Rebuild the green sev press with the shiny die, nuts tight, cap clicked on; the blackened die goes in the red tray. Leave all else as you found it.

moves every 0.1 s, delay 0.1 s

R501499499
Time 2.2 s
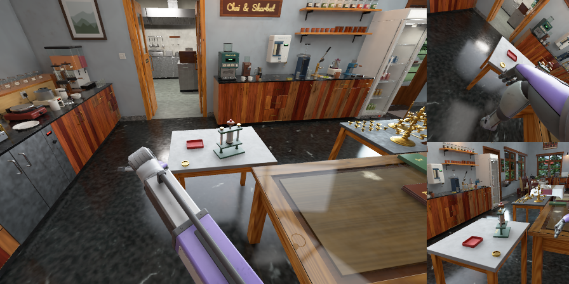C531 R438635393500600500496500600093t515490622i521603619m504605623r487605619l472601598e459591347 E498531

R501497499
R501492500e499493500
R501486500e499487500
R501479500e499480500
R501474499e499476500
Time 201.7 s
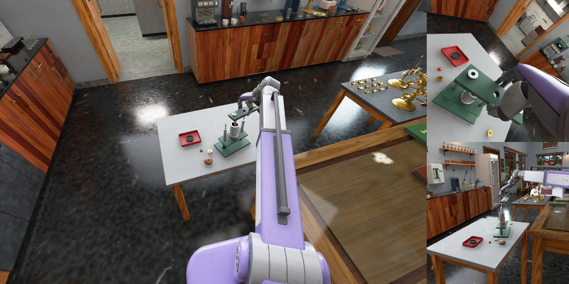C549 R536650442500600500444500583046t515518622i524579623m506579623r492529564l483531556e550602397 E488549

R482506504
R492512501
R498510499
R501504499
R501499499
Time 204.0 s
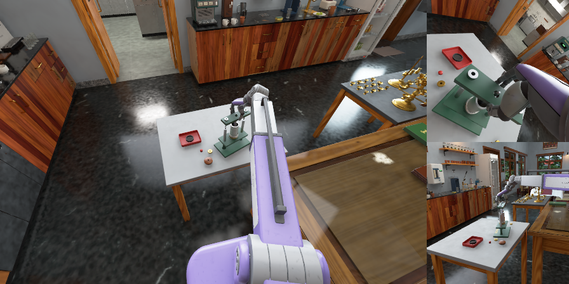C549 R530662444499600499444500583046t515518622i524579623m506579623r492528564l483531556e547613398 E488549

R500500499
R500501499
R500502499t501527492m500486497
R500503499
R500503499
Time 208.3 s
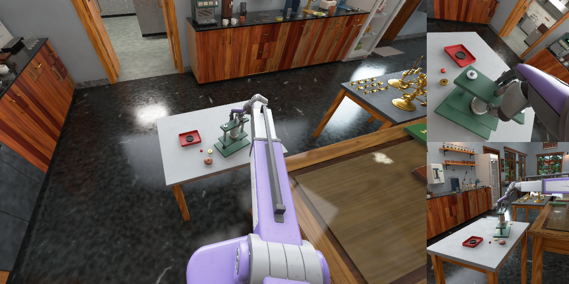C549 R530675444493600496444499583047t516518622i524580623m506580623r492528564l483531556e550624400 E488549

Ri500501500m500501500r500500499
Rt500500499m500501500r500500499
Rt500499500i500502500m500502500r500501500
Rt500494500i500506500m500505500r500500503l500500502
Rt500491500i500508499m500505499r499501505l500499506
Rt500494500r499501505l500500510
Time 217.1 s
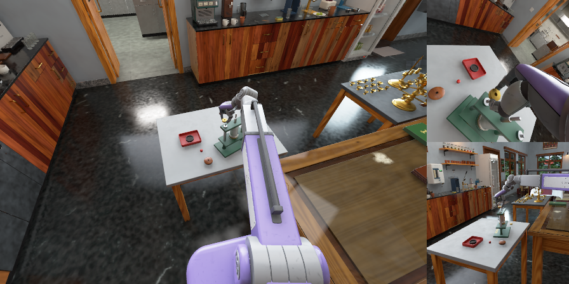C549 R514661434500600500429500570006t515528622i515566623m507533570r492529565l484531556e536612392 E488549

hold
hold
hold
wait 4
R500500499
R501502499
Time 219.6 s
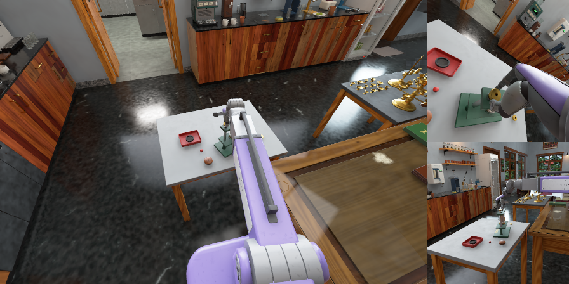C549 R515668435499600500497500600006t513529621i515566623m507533570r492529565l484531556e524618382 E488549

R501499499501523499500t501503499i501496499r500500499
Rt500499500i500501500r500500501l501500500
R500498499r499500500l499500500
R500499499t500499500i500501500r500500499l499500500
R501501500r500500499l500500501
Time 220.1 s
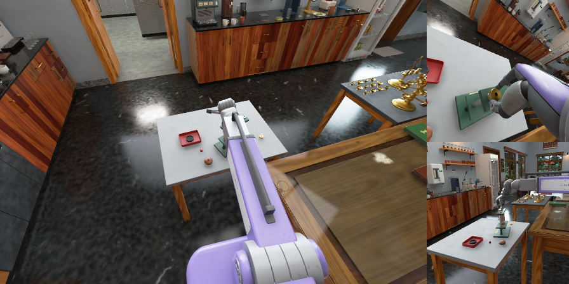C549 R515668435500600501524499597008t513527622i515568623m507533570r492529565l483531556e516618381 E488549

R502503500t500497500i500503500l501500500
Rt501493500i500506500m500500504r500500503l501499504
Rm500501505r500499505l500500505
Rm500502511r499502509l499501510
Rt501499500m500501506l499500506
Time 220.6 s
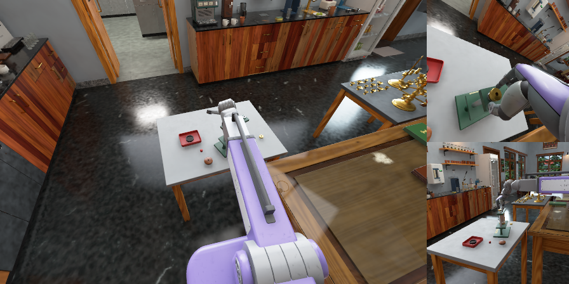C549 R516669435500600501524499597018t514521622i515574623m507533574r492528569l483531560e517618382 E488549

Rm500501504r500501504l500500506
Rm499501506r500501503l500500505
Rr500501503
hold
Rm500501503r500501501l500501502
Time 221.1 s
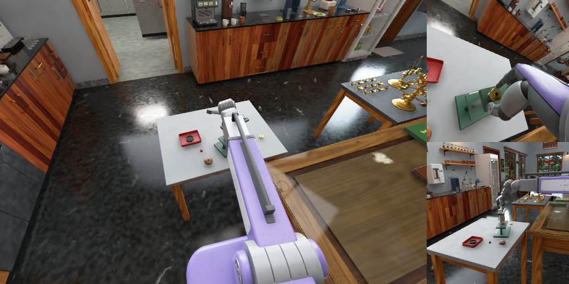C549 R516669435500600501524499597019t515520622i516575623m506535584r491531577l482531569e517618382 E488549

R504498493499501500500m500501502
R511497480m500501502
R510497471m500501501l500501501
R498498469l500501501
R484499478i500496500
R474499492i500495500
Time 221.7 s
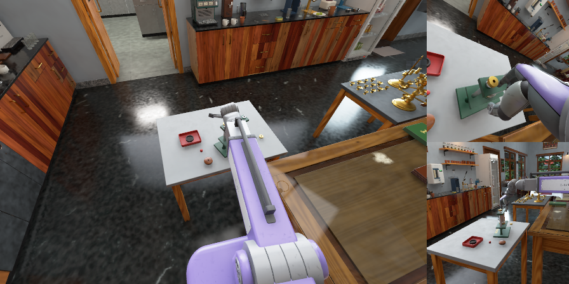C549 R518668425500600500525500597022t515520622i514579623m506536587r491532578l482532570e518618372 E488549

R475500509500499501500i501496500
R484500523
R501500526i500501500
R517500521i500506501
R527500508i499508501
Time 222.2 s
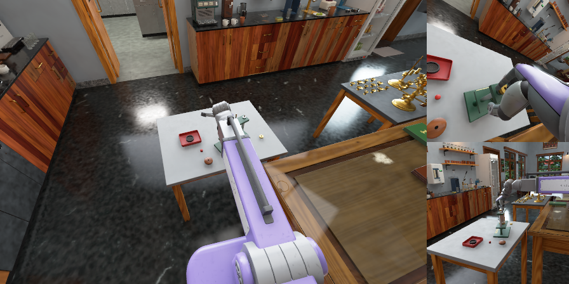C549 R510668430500600500524501597017t515520622i516568622m506536587r491532578l482532570e512618377 E488549

R529500491i498508500
R517499477
R500499471i499498500
R485499478
R474500492i501494501
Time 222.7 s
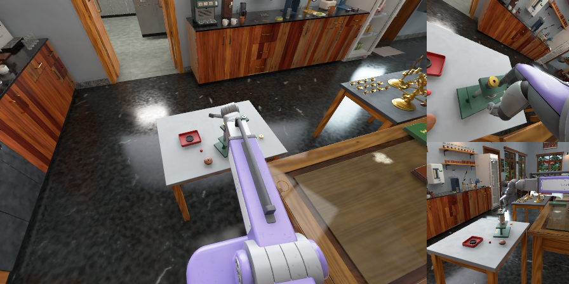C549 R518668425499600500524500597023t515521622i513582623m506536587r491532578l482532570e518618372 E488549

R473500509i502492500
R482500524i501498500
R501500527
R517499521i500504500
R526499506500500500500i499504500
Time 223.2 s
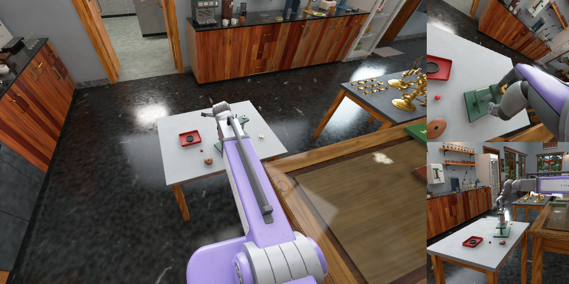C549 R510668430500600500524501597018t515520622i516571623m506536587r491532578l482532570e512618378 E488549

R528499490i498506500
R518499477
R501499471
R485500477i500496500
R474500491i501493500
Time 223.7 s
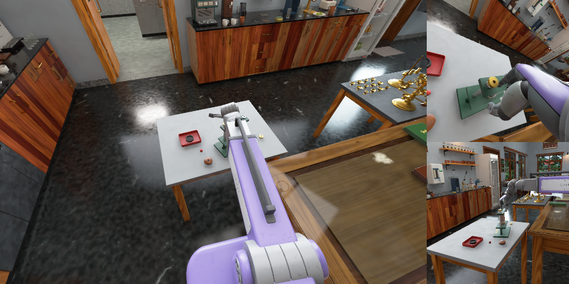C549 R518668426500600500524500597023t515521622i514581623m506536587r491532578l482532570e518618373 E488549

R473500508i502493500
R482500523i501499500
R501500526
R517500521i500504500
R526499506i499505500
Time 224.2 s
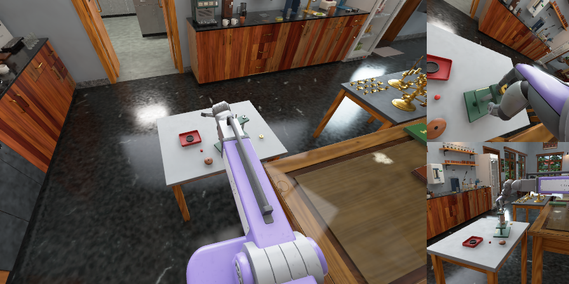C549 R510669430500600499524501597018t515520622i516570623m506536587r491532578l482532570e512618378 E488549

R527499489i498505500
R517499476i498501500
R501499471i499497500
R485499477i500495500
R474500490i501493500
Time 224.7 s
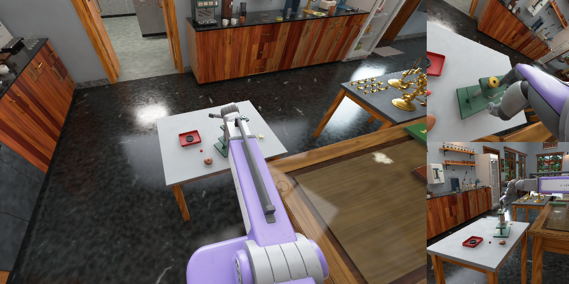C549 R517669424500600500525500597023t515520622i513581623m506536587r491532578l482532570e517618371 E488549

R472500508i502492500
R482500523
R501499528
R519499525i500503501
R523498517i499505501
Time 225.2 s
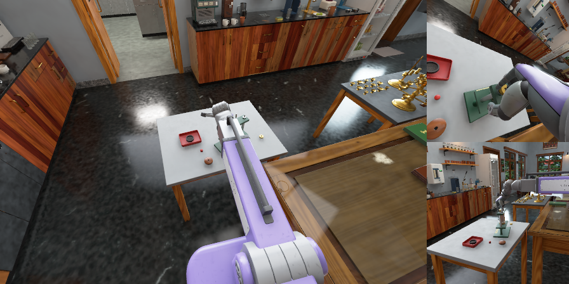C549 R510669430500600499524501597018t515520622i516570622m506536587r491532578l482532570e512618378 E488549

R516498508i499506500
hold
Ri500500499
hold
R501500499
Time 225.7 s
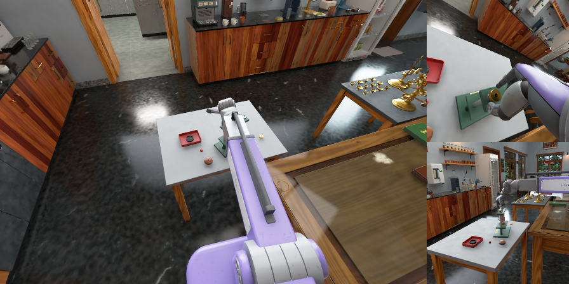C549 R515669435500600499524501597020t515521622i515575623m506536587r491532578l482532570e516618382 E488549

hold
hold
hold
R508499486
R513499473
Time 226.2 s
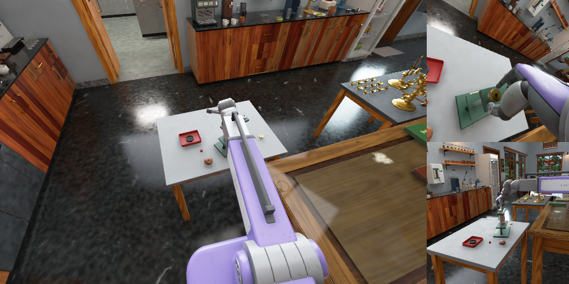C549 R516669435500600499524501597020t515520622i515575622m506536587r491532578l482532570e516618382 E488549

R505499467501499500500
R491499472i500498501
R478499484i501494501
R472500500i502493501
R478500517
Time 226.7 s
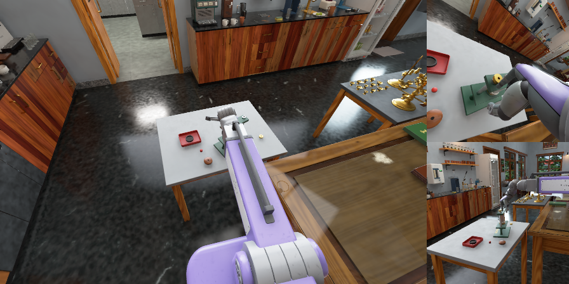C549 R513669423500600501524499597020t515520622i514574623m506536587r491532578l482532570e515618370 E488549

R492500526499500500500i500501500
R510499524
R523499515
R530499499i499505499
R527499482i498502499
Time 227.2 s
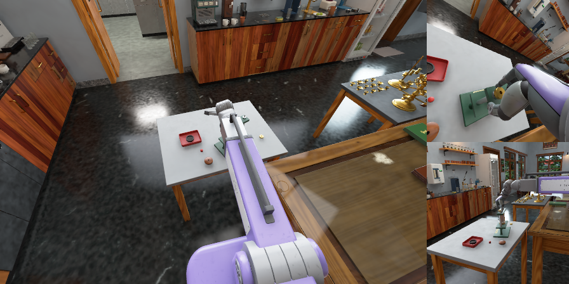C549 R515669433500600499524501597021t515520622i516576623m506536587r491532578l482532570e515618380 E488549

R511499470i498499499
R492499468
R476500482i500497499
R468500499i501499500
R476500520
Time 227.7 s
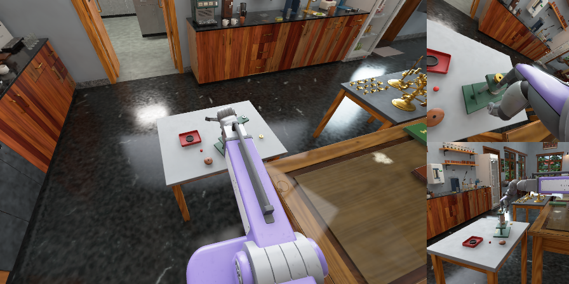C549 R511669423500600500524500597020t515520622i514575622m506536587r491532578l482532570e513618370 E488549

R492499532
R513499531
R527499521501497500500
R523499510501481501500
R511500503500464501500
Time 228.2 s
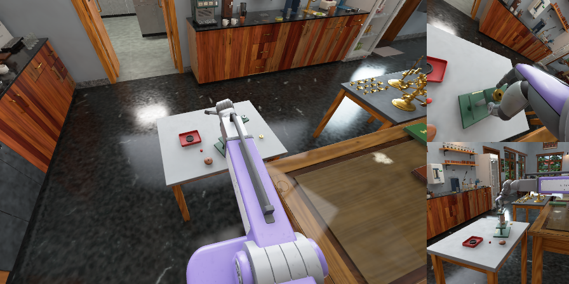C549 R514669434500600500520500598020t515520622i515575623m506536587r491532578l482532570e515618381 E488549

R503499500500454500500
R501499499501452500500
R500499499501451501500
R500499499500451501500
R500499500500450501500
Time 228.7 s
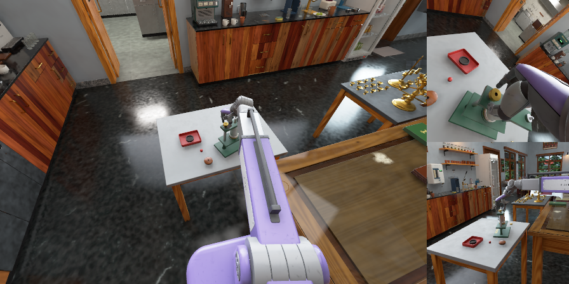C549 R516669435501600500444500583020t515520622i515575623m506536587r491532578l482532570e533619387 E488549

R501499500500451501500
R501499499499451501500
R500499499499454500500t500501500
R499499498499470500500t500504500i500497500
hold
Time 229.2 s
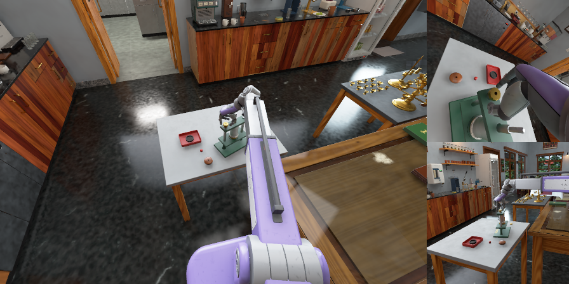C549 R516669435500600501401500516020t515521622i515575623m506536587r491532578l482532570e542619407 E488549

R499500497t500504500i500497500
R499500498500499500500t500503500i500497500
Rt500503500
Rt500499500i500497500
hold
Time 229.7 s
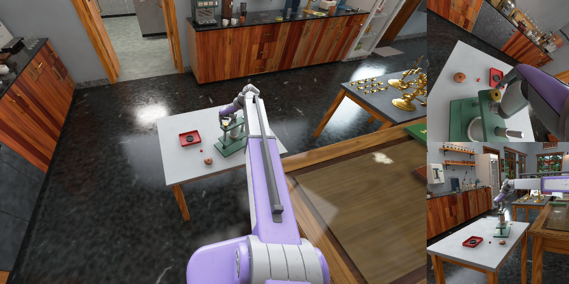C549 R515670435500600500401500510014t515525622i515570623m506536587r491532578l482532570e542619410 E488549

Ri499497500
Ri500497500
Ri500496500
Ri501495499
R501499499500511500500t500501500i500499500
R501499499500529500500t501511498i501489498m500499498r500499498l501500499
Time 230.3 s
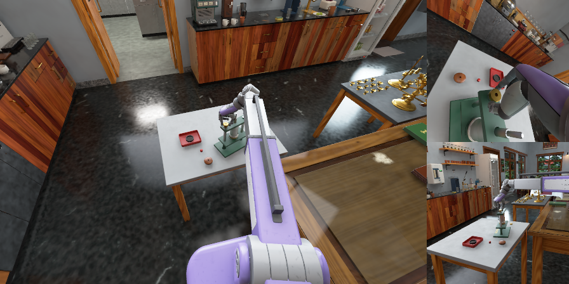C549 R515670435500600500401500510013t515523622i515566623m506536587r491532578l482532570e542619410 E488549

R501499499500543500500t502521494i503479495m500498496r500499496l501499496
R501498499500549501500t504526490i505472491m500498496l502499496
R501498500501550500500m500498496r500499496l502499496
R502498499501549500500t505527490i505472490m500498496r500499496l502500496
R501498499501550500500m500499496r500499496l501499496
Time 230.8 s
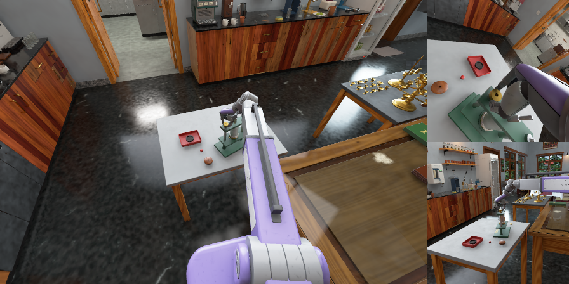C549 R515670435500600499430501571007t514527621i515564622m506534583r492531575l483531566e537619393 E488549

R501498499501551499500m501499496r500499496l501499496
R501498499501550499500m501499496r500499496l500499496
R501498499501550499500m500499496r500499496
R501498499501550499500t506526490m500499496r500499496l500500498
R501498498501550499500m500499496r500499496l500501498
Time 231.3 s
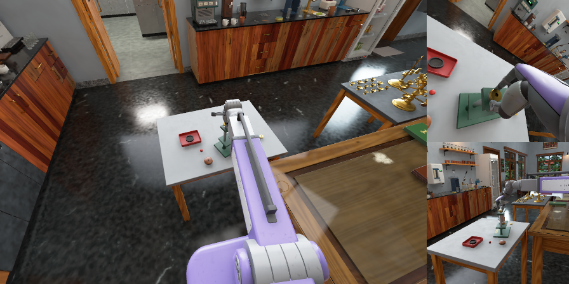C549 R516670435499600499509501600006t513527621i516564622m507532576r492529569l483530559e520619382 E488549

R501498498500550499500
R501498498500551499500m500500497r500500496
R500498499500550499500
R500498499500550499500
R500498499500550500500m500501498
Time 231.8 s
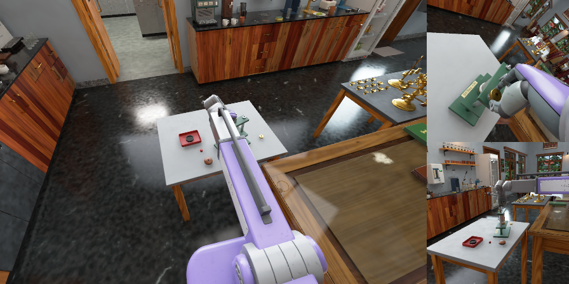C549 R516670435499600500582500557006t514527621i516564622m507532572r492528565l483531557e502619391 E488549

R500498498499550500500
R500498499499551500500
R500498499499551500500
R500498499499540500500
R500498499499521500500t507526490
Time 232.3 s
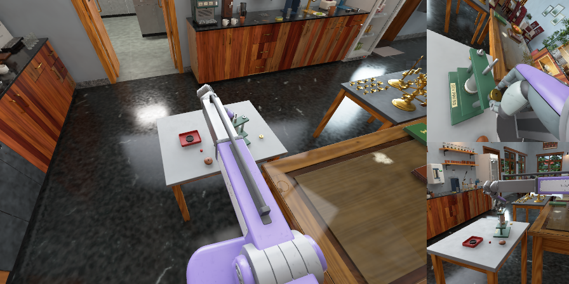C549 R516670434500600501596501473006t513527621i516564622m507533570r492528565l483531557e495619413 E488549

hold
R499498499499501500500
hold
R500498500
Rt504520493i503479494
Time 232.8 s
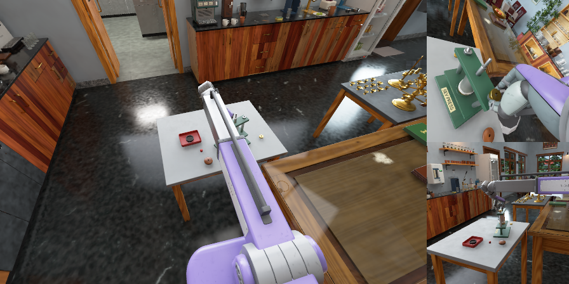C549 R516670434500600500590500456006t515527622i516564622m507533570r492528565l483531557e495619419 E488549

R500497500t501507498i501493498r500500499
Rt500499500i500501500r500500501
Rr499500500
Rt500499500r500500499
Rt500499500i500499500r500500499
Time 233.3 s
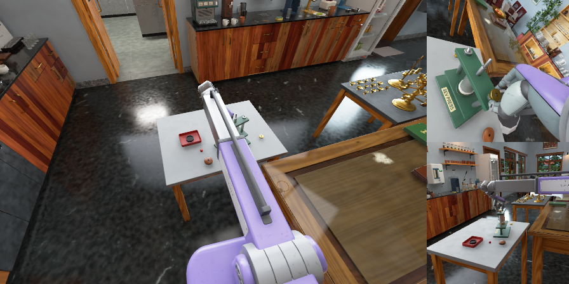C549 R516669434500600500590500456009t515526622i515567623m507533570r492528565l483531557e496619419 E488549

R501498499500496500500t500497500i500501500
R501499499500477500500t500494500i500507500m500500504r500500503l500500503
R500499499500456500500i500510500m500501505r500501506l500500505
R501499498500445500500i500508500m499502511l499501510
R501499498501442500500i500503500m500501506l499501506
